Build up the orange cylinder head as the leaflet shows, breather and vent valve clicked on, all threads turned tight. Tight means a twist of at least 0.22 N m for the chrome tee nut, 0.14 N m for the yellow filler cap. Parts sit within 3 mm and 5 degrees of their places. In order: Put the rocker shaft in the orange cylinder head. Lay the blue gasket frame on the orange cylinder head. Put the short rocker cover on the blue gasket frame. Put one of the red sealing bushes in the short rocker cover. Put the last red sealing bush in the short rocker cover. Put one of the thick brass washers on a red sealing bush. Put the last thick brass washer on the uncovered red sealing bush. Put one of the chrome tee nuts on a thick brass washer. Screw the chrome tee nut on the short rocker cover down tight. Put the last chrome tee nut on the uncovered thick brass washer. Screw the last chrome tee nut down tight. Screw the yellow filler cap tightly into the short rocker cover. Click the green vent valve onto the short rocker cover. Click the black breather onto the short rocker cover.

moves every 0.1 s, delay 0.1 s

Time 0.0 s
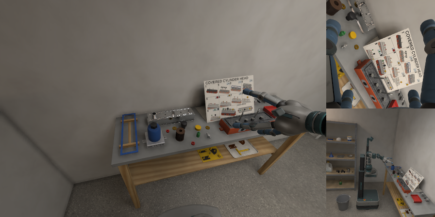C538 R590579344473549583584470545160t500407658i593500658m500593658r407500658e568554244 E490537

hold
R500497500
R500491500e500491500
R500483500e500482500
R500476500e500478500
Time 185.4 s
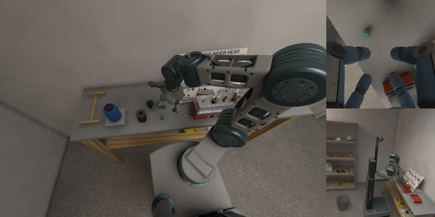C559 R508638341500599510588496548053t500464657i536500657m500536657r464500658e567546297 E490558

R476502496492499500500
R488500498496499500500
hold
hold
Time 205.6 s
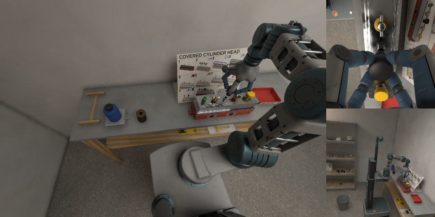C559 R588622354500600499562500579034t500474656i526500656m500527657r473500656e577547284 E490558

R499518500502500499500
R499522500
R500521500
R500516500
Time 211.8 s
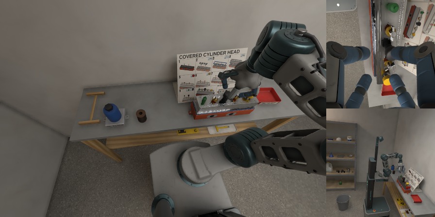C559 R579608339511598519561478576053t500463657i537500658m500536657r464500657e583550260 E490558

hold
hold
hold
hold
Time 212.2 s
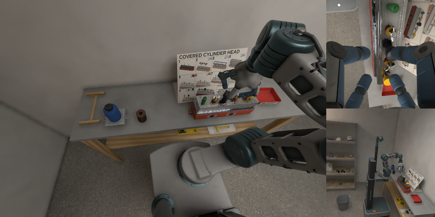C559 R578608339511598519561479577053t500463657i537500658m500536657r464500657e583550260 E490558

hold
hold
hold
hold
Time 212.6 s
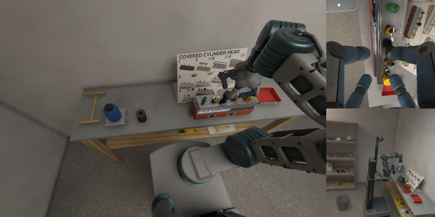C559 R578608339511598519561479577053t500463657i537500658m500536657r464500657e583550260 E490558

done
